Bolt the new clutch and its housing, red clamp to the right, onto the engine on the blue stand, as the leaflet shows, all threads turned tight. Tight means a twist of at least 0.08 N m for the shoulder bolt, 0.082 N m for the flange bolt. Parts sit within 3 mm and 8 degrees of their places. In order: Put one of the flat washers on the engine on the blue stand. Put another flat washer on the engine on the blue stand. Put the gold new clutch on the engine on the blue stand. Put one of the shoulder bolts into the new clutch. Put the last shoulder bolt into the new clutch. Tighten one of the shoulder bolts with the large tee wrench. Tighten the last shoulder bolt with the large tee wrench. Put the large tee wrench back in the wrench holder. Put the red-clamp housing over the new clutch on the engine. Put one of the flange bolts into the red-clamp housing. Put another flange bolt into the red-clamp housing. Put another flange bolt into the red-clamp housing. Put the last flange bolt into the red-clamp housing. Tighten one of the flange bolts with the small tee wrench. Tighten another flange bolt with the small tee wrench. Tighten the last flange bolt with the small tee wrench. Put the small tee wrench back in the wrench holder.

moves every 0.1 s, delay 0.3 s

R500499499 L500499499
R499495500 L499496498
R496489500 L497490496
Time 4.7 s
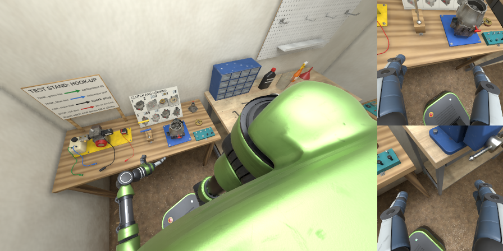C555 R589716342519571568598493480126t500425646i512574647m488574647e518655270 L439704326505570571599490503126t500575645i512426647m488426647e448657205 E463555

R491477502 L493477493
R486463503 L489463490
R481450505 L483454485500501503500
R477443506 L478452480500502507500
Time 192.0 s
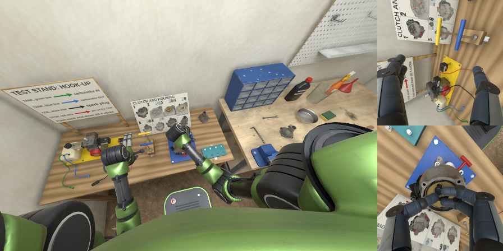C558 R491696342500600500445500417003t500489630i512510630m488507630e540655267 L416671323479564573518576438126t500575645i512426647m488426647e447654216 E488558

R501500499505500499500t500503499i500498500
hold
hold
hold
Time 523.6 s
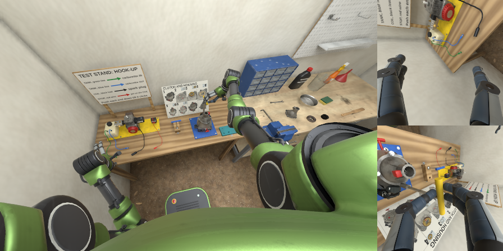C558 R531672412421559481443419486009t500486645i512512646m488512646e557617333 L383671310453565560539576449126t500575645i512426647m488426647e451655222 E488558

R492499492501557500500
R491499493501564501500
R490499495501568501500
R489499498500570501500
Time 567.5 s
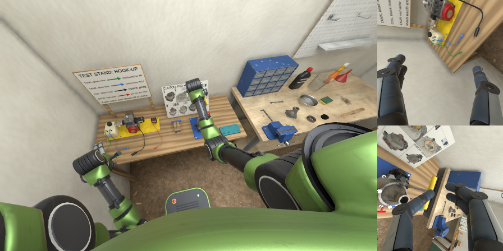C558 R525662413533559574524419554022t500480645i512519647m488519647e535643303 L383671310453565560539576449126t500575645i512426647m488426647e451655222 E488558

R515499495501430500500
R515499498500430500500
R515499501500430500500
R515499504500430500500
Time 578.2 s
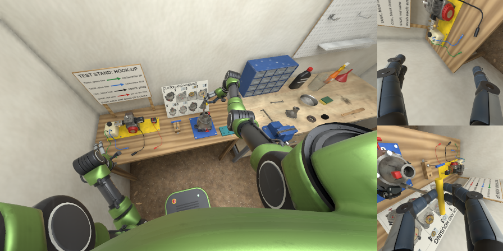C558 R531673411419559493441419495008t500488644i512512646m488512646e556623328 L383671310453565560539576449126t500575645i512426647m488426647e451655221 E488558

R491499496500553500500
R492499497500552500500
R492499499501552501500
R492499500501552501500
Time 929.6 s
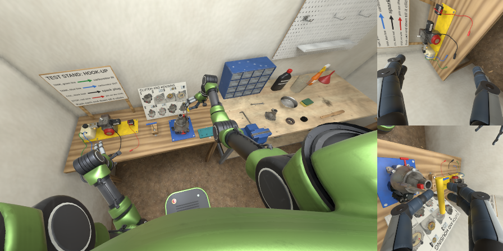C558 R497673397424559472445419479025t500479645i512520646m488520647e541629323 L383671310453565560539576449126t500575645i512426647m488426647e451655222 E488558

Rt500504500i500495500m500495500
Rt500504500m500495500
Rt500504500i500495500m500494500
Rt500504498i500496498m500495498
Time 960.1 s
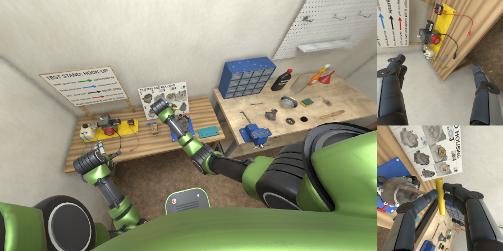C558 R466671394513555582508417555007t500488644i512513646m488512647e517642294 L383671310453565560539576449126t500575645i512426647m488426647e451655222 E488558

hold
R500500500500508500500
R499500501500517500500
R498500502501526500500
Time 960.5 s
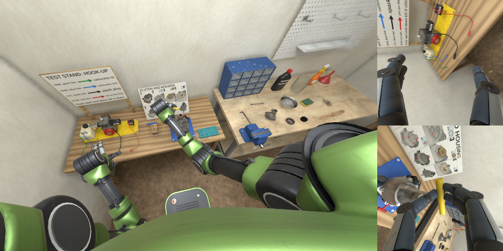C558 R466671394513555582508417555007t500488644i512512646m488512646e517642294 L383671310453565560539576449126t500575645i512426647m488426647e451655222 E488558

R497500504501533500500
R498500505500539500500
R499500506500543500500
R500500505500538500500
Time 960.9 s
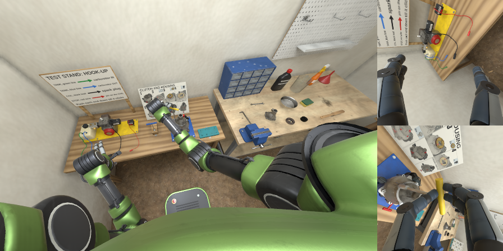C558 R466672394530555578519416551007t500488644i512513646m488513647e513639297 L383671310453565560539576449126t500575645i512426647m488426647e451655222 E488558

R501500504500530500500
R502500501500518500500
hold
hold
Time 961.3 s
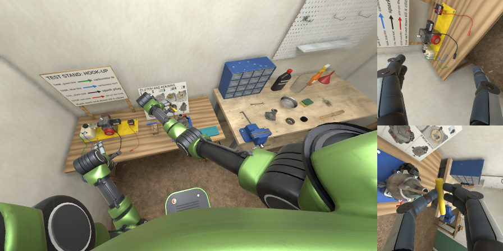C558 R466672396562554557539416537007t500488644i512513646m488513647e501624308 L383671310453565560539576449126t500575645i512426647m488426647e452655222 E488558

hold
hold
hold
Rt500512496i500488495m500487495
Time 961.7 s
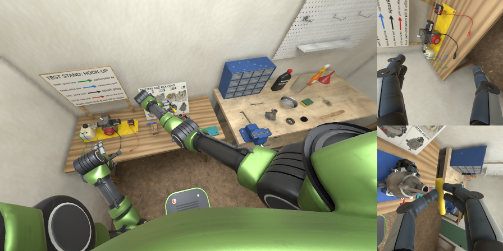C558 R466672396568554549543416532007t500488644i512513646m488513647e496616313 L383671310453565560539576449126t500575645i512426647m488426647e451655222 E488558

R502500500t500499500i500499500m500499500
Rt500499500i500501500m500501500
Rt500497500i500502500m500502500
Rt500497499i500503499m500503499
Rt500493500i500506499m500506499
Rt500493501i500506500
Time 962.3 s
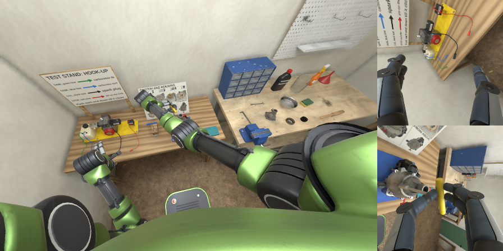C558 R467672397568554549543416533011t500487645i512514647m488515647e496616313 L383671310453565560539576449126t500575645i512426647m488426647e451655222 E488558

Rt500495501i500504500
hold
Rt500499500
R500497498500500501500t500499500
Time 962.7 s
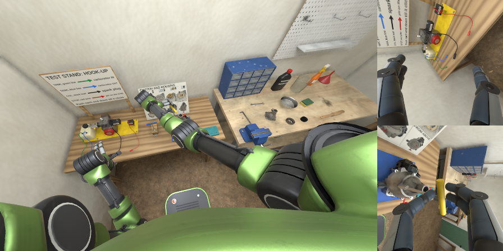C558 R467672396568554550543416533022t500481645i512519646m488519646e496616313 L383671310453565560539576449126t500575645i512426647m488426647e451655222 E488558

R497495496
R495492494
R494488493499499501500
R495481493499498502500
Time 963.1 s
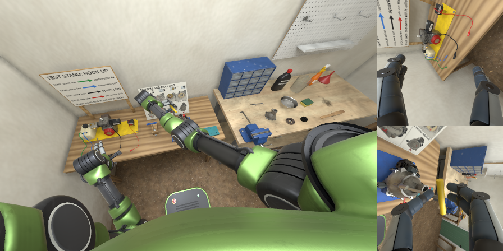C558 R466672396568554550543416533026t500478645i512521646m488521646e496616313 L383671310453565560539576449126t500575645i512426647m488426647e451655222 E488558

R498473494499496502500
R501471494499491502500
R504472494499483502500
R506480492499472502500
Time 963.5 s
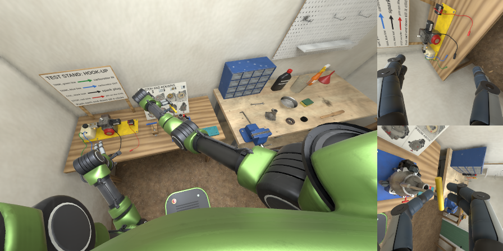C558 R464668395567555550544417534026t500478645i512521646m488521646e496617311 L383671310453565560539576449126t500575645i512426647m488426647e452655222 E488558

R509488489499460501500
R512495487500449500500
R515498487500441500500
R517499489501436500500
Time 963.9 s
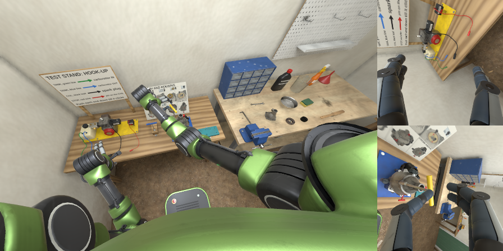C558 R464659393555558560540419542026t500478645i512521646m488521646e501625306 L383671310453565560539576449126t500575645i512426647m488426647e452655222 E488558

R518500491501434500500
R518500494501434500500
R518499498501434500500
R518499501501433500500
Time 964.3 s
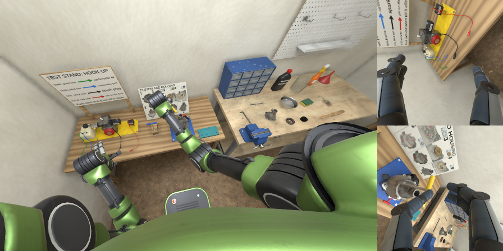C558 R467658390499559581501419559026t500478645i512521646m488521646e522644293 L383671310453565561539576449126t500575645i512426647m488426647e451655223 E488558

R518499504501433500500
R516499507501433500500
R515499510501433500500
R512499512501433500500
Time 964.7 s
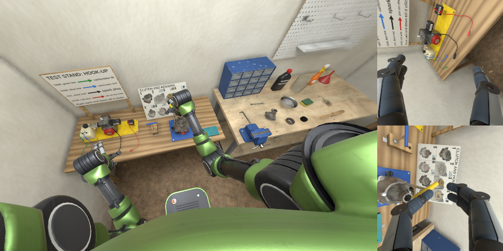C558 R471659389443558558460419542026t500478645i512521646m488521646e532646295 L383671311453565560539576449126t500575645i512426647m488426647e451655223 E488558

R510499514501434500500
R507501513501440500500
R504505511501451500500
R502511506500465499500
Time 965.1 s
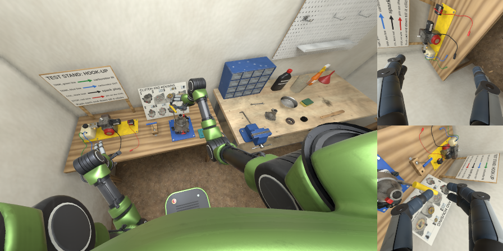C558 R475659391419558509442418506026t500478645i512521646m488521646e534639309 L383671310453565560539576449126t500575645i512426647m488426647e451655222 E488558

R501517502501478499500
R501521500501488499500
R500522498501493500500
R498520497501496500500
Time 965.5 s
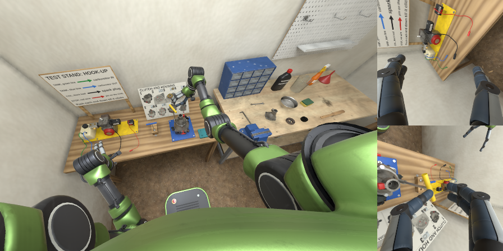C558 R476660394428557460450418472026t500478645i512521646m488521646e530620328 L383671310453565560539576449126t500575645i512426647m488426647e451655222 E488558

R494516495
R493512494
R493508494
R495505495
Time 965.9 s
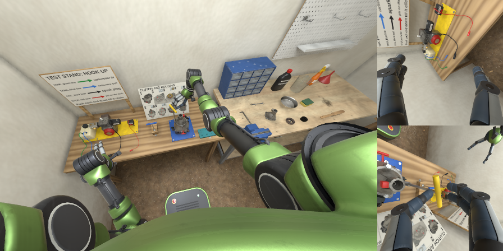C558 R476668395434558452454418466026t500478645i512521646m488521646e528615332 L383671310453565560539576449126t500575645i512426647m488426647e451655222 E488558

R498502496500500500500
hold
hold
hold
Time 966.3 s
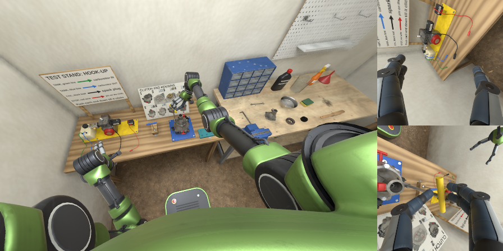C558 R474671393434558452454419465026t500478645i512521646m488521646e527616331 L383671310453565560539576449126t500575645i512426647m488426647e451655222 E488558

R500498498500500499500
R499498498
hold
hold
hold
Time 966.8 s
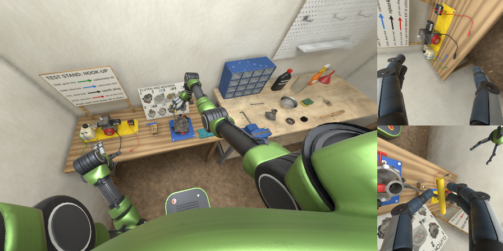C558 R474672393435558451454419465026t500478645i512521646m488521646e527616331 L383671310453565560539576449126t500575645i512426647m488426647e451655222 E488558

hold
Rt500505500i500496500m500496500
hold
Rt500505500m500496500
Rt500505500i500496500m500496500
Rt500505500i500496500m500496500
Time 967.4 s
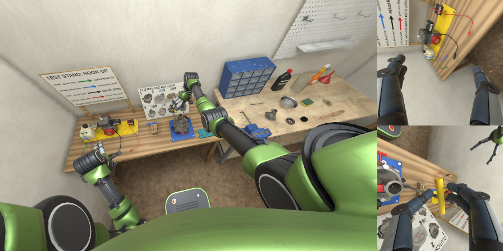C558 R473672393435559451453419465025t500479645i512520646m488521646e527616331 L383671310453565560539576449126t500575645i512426647m488426647e451655222 E488558

Rt500505500m500496500
Rt500505500i500496500m500496500
Rt500504498i500497499m500497499
Rt500514493i500489496m500489496
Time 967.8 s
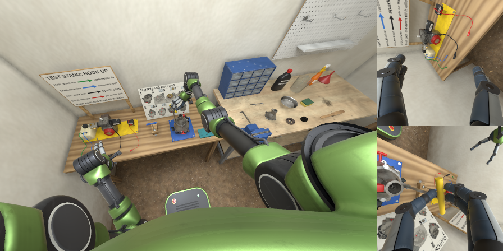C558 R473672393435559451453419465013t500485645i512516646m488516646e527616331 L383671310453565560539576449126t500575645i512426647m488426647e451655222 E488558

Rt500523486i500482491m500481491
R500499498500504499500t500526485i500479490m500479490
R500499496501513499500m500479490
R500499494501524500500
R500499491501534500500
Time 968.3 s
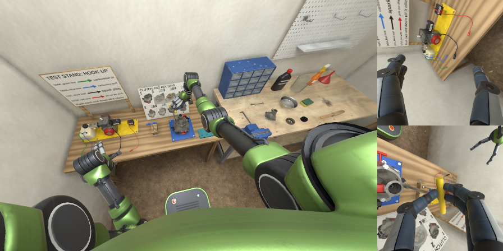C558 R473672393435558451453419465008t500489644i512513646m488514646e527616331 L383671310453565560539576449126t500575645i512426647m488426647e451655222 E488558

R498499491500543500500
R496499491500550500500
R495499491500554501500
R494499492500556501500
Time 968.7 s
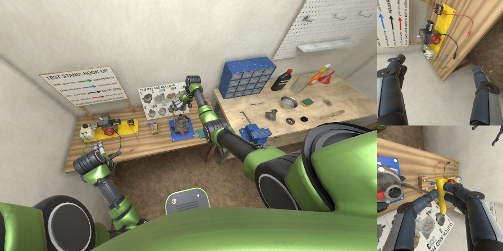C558 R473672392425560473444420479007t500489644i512513646m488514646e530627322 L383671310453565560539576449126t500575645i512426647m488426647e451655222 E488558

R493499494500557501500
R492499495500558501500
R491499497501558501500
R491499498501558501500
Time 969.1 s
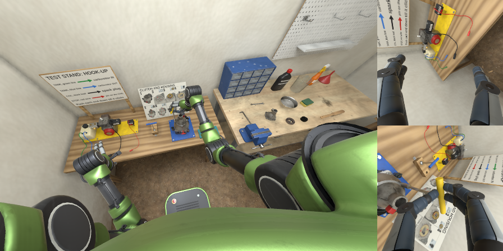C558 R470672391425559529444420521007t500489644i512513646m488514646e533644300 L383671310453565560539576449126t500575645i512426647m488426647e451655222 E488558

R491499500501558501500
R492499502500558501500
R493499504500558500500
R494499505500558500500
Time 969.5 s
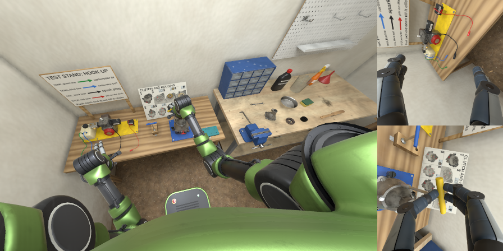C558 R468672391454559566466419548007t500489644i512513646m488514646e531648292 L383671310453565560539576449126t500575645i512426647m488426647e451655222 E488558

R495499505500558500500
R496499506501558501500
R497499506501555501500
R498498506500551501500t500524487m500478490
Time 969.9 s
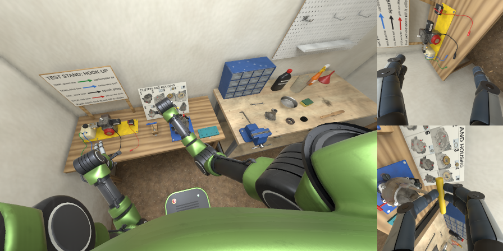C558 R466672394506559581503419559007t500489644i512513646m488514646e520644293 L383671311453565560539576449126t500575645i512426647m488426647e451655222 E488558

R500498505500542501500
R502498503500531501500
R503498501500519501500
R503498499500510501500
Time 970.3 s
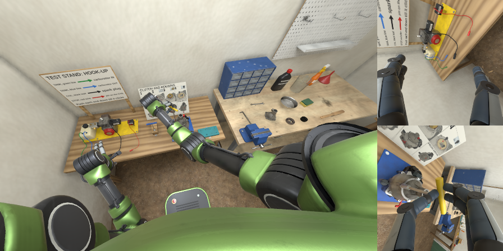C558 R466672396556558559540419542007t500489644i512513646m488514646e502625308 L383671310453565560539576449126t500575645i512426647m488426647e451655222 E488558

hold
hold
hold
hold
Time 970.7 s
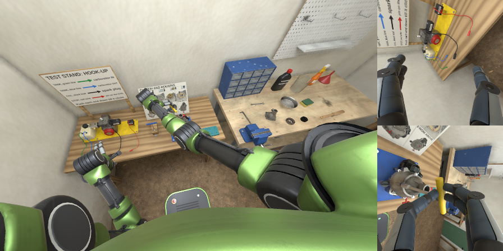C558 R467672396565558548546419535007t500489644i512513646m488514646e498618312 L383671310453565560539576449126t500575645i512426647m488426647e452655222 E488558

Rt500518491i500484494m500483493
Rt500506497i500495498m500494498
Rt500499500i500501500m500501500
Rt500498500i500502500m500502500
Rt500498500i500503500m500503500
Rt500497500i500504500m500504500
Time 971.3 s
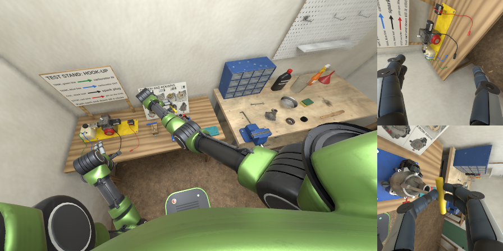C558 R467672396565558548547419535011t500487645i512514646m488515646e498618312 L383671310453565560539576449126t500575645i512426647m488426647e451655222 E488558

Rt500493500i500506500m500505500
Ri500504500
hold
hold
R501499498t500499501i500501501
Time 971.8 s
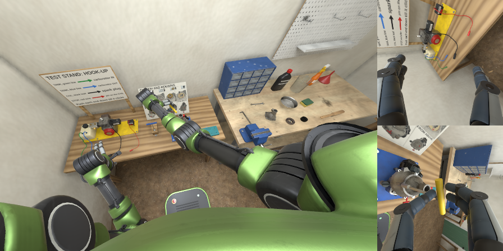C558 R467672396565558548547419535020t500482645i512519646m488519646e498618312 L383671310453565560539576449126t500575645i512426647m488426647e451655222 E488558

R498497497t500499501
R495494495
R492489493
R492485492500498500500
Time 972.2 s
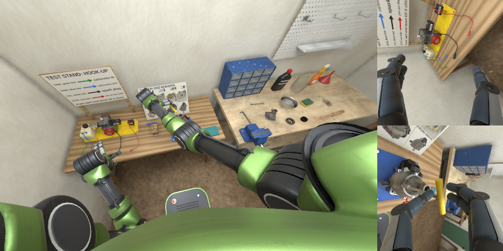C558 R467672396565558548547419535025t500479645i512521646m488521646e498618312 L383671310453565560539576449126t500575645i512426647m488426647e451655222 E488558

R494477493500496500500
R499471494500493500500
R502471495500487500500
R505476493500478500500
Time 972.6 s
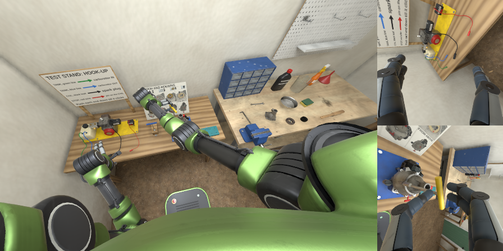C558 R464668394565558549547419535026t500478646i512521647m488521646e497618312 L383671310453565560539576449126t500575645i512426647m488426647e452655222 E488558

R507485491500465500500
R510492489500454500500
R514497488500445500500
R516499488500439500500
